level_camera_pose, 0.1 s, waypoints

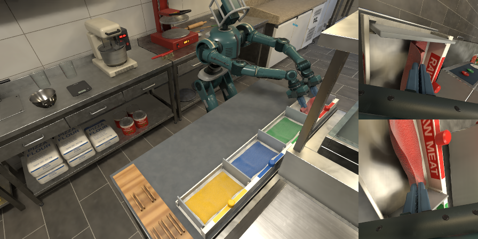R 689 797 965, 41 78 -48, 50 -63 -60, 2. L 815 800 1069, 39 78 -49, 50 -63 -60, 2. Base. Camera 876, -6 65 75, 100 9 0
R672699491541578452550437440002 L704700517539578451550437440002 B500500500

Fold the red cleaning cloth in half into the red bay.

R670703494536583458553445436005 L702704520534584457553445436005 B500501500
